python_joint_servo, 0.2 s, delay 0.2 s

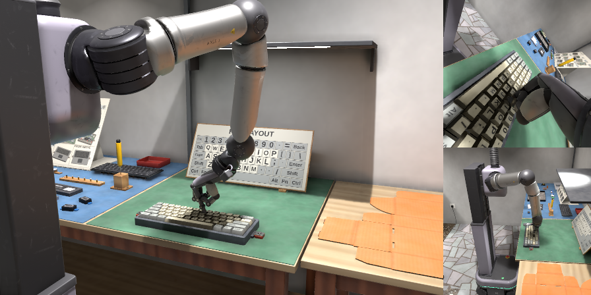R joints 115 30 1 109 -133 28 19, 356 -161 38, 0 1 -100, 0 100 1, 0, tips 18 36 68, 15 36 103, 5 37 63, -8 34 55. Torso joints 806. Base. Camera -497 -587 421, 89 39 -22, 40 -92 -1
arm.servo_j([2.004, 0.521, 0.016, 1.904, -2.327, 0.497, 0.326])
arm.gripper.move(0.000)
arm.move_thumb(0.018, 0.036, 0.068)
arm.move_index(0.015, 0.036, 0.103)
arm.move_middle(0.005, 0.037, 0.063)
arm.move_ring(-0.008, 0.034, 0.055)
torso.move(0.806)
base.move(0.000, 0.000, 0.000)

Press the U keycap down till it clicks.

arm.servo_j([2.054, 0.521, -0.041, 1.916, -2.342, 0.532, 0.328])
arm.move_thumb(0.018, 0.037, 0.068)
arm.move_index(0.014, 0.041, 0.105)
